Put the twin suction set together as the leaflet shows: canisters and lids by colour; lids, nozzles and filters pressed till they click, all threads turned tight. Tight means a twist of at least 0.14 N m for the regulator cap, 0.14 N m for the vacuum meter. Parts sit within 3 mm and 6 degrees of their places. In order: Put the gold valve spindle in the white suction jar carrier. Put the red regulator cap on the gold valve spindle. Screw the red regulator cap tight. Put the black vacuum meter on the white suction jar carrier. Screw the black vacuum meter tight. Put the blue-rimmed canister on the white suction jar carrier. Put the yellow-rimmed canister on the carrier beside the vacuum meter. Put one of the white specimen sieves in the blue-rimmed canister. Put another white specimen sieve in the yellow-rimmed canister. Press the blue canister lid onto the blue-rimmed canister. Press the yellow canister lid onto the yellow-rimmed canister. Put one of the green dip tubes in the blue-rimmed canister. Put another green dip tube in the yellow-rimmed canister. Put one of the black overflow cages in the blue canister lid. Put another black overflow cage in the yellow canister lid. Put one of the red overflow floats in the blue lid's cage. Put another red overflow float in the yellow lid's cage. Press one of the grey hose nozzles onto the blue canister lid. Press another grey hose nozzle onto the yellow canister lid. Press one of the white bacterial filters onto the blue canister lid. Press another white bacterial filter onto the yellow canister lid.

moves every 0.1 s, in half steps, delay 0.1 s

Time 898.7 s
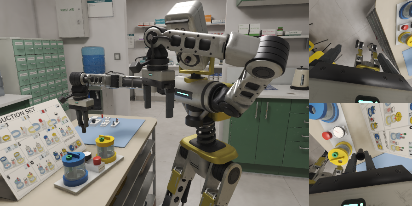C514 R421584487501600500412500547024e443541554 L505545417500600500446500584110e571504389

R516490395
R517490393
R515490392
R514498394
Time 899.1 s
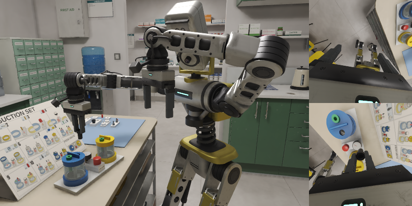C514 R425582464501600500412500547024e443539532 L505545417500600500446500584110e571504389

R514508405
R509524434
R505534467
R501526489
